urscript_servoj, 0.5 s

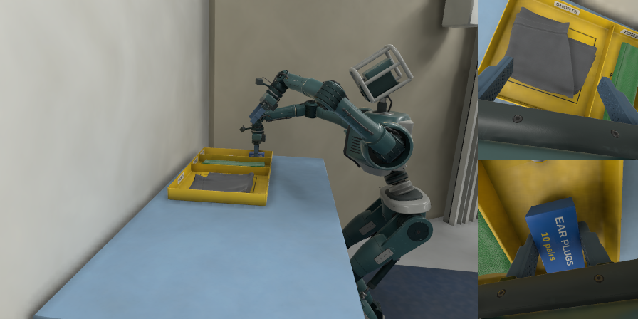R joints 103 46 -112 68 -76 81 21, 564 -352 40, 0 2 -100, -2 -100 -2, 49. L joints 129 18 -103 84 90 -82 -108, 563 62 303, 62 8 -78, 13 -99 -1, 109. Torso joints 268. Base. Camera 461 1649 555, 9 -96 -26, -99 -10 2
servoj([1.7958, 0.7948, -1.9569, 1.1854, -1.3254, 1.4168, 0.3606]) # right
rq_move(141) # right
servoj([2.2521, 0.3065, -1.7911, 1.4591, 1.5728, -1.4325, -1.8930]) # left
rq_move(2) # left
set_torso([0.268])
set_base([0.000, 0.000, 0.0000])

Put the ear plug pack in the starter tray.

servoj([1.7744, 0.7922, -1.9616, 1.1898, -1.3396, 1.3894, 0.3690]) # right
rq_move(146) # right
set_base([0.000, 0.000, -0.0002])
